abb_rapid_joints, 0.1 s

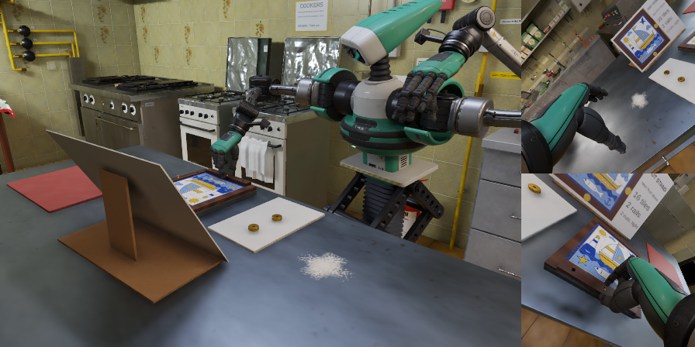R joints 104 67 -100 121 58 -57 53, 522 -196 45, 6 2 -100, 98 19 6, 9, tips 15 29 124, 16 60 125, 7 45 62, -10 42 56, -22 42 51. L joints 102 99 -46 126 96 -88 29, 379 366 307, 16 0 -99, -99 0 -16, 96, tips 15 12 123, 21 -106 124, 4 -106 125, -13 -107 122, -28 -104 102. Torso joints 219. Base. Camera 1090 847 468, -53 -78 -34, -83 56 -1
T_ROB_R: MoveAbsJ [104.1,67.3,-99.6,121.0,58.2,-56.8,53.3], vmax, fine, tool0;
T_ROB_R: g_MoveTo 8.6;
T_ROB_R: Set_thumb [15.0,29.0,124.2];
T_ROB_R: Set_index [15.7,60.0,125.4];
T_ROB_R: Set_middle [6.9,45.2,62.4];
T_ROB_R: Set_ring [-10.0,42.2,56.0];
T_ROB_R: Set_little [-22.0,41.9,50.8];
T_ROB_L: MoveAbsJ [101.7,99.2,-45.9,125.7,95.6,-87.5,29.1], vmax, fine, tool0;
T_ROB_L: g_MoveTo 96.0;
T_ROB_L: Set_thumb [15.0,12.0,123.1];
T_ROB_L: Set_index [21.1,-105.7,124.2];
T_ROB_L: Set_middle [4.0,-106.2,125.3];
T_ROB_L: Set_ring [-12.5,-106.9,121.5];
T_ROB_L: Set_little [-28.1,-104.4,102.2];
Set_torso [219.4];
Set_base [0.0,0.0,0.0];

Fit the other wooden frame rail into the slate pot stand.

T_ROB_R: MoveAbsJ [104.0,67.3,-99.6,120.9,58.2,-56.8,53.3], vmax, fine, tool0;
T_ROB_R: g_MoveTo 0.0;
T_ROB_R: Set_thumb [16.3,39.2,121.8];
T_ROB_R: Set_index [17.2,49.9,122.3];
T_ROB_R: Set_middle [6.9,44.4,63.0];
T_ROB_R: Set_ring [-10.5,41.7,56.7];
T_ROB_R: Set_little [-21.4,41.9,51.6];
Set_base [0.1,0.1,0.0];
